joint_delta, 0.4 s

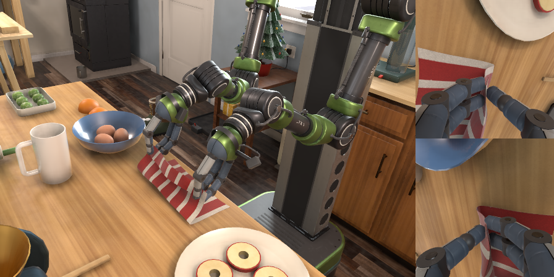R joints -29 18 99 -35 -55 -147, 672 4 59, 50 -1 -86, -86 3 -50, 0, tips 0 -7 146, 12 8 147, -12 9 147. L joints -3 11 109 -13 -52 -161, 676 207 58, 50 -2 -87, 85 21 49, 0, tips 0 10 147, 12 -6 148, -12 -6 147. Torso joints 556. Camera 1063 663 532, -57 -66 -50, -78 63 6

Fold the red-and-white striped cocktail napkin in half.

R473424523372600612501t500530481i500477487m500476487 L496410527449653562501t500466479i500526485m500525486
